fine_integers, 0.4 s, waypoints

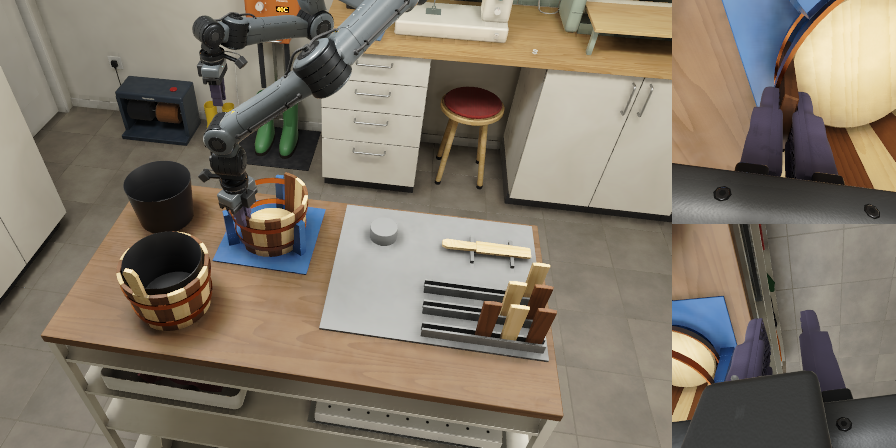R 320 -260 280, 0 0 -100, -72 -70 0, 25. L 487 97 147, -9 -3 -100, -95 -28 10, 10. Base. Camera 996 1061 1155, -47 -55 -69, -76 65 1
32010,-26011,27982,28920,-12228,4,2545,48671,9701,14677,24531,-18307,-825,1003,0,0,0

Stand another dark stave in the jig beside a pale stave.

31998,-25998,27985,28921,-12229,2,2545,48656,9725,14666,24542,-18311,-843,3003,-3,21,1
